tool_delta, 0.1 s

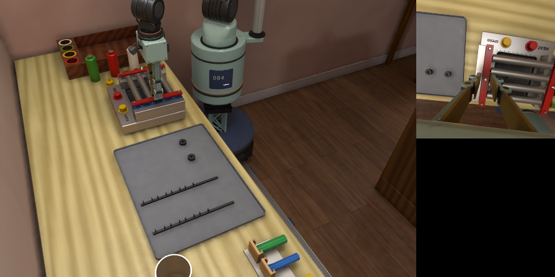R -203 827 1162, -1 100 -1, -40 0 92, 30. Base. Camera 980, 0 68 73, 100 0 0

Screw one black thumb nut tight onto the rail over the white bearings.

R497489472500500499500 B500500500
